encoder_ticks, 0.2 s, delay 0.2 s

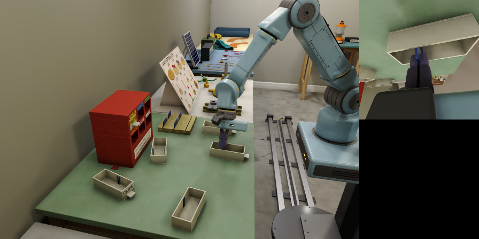R joints -25 35 -3 114 40 35 64, 497 249 49, 3 38 -92, -100 7 0, 1. Torso joints 503. Base. Camera 449 1073 552, 22 -87 -45, -97 -24 -1
1767,2450,2008,3340,2501,2445,2781,1,503,0,0,2048

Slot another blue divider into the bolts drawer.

1779,2473,2025,3343,2531,2416,2759,0,503,0,0,2048
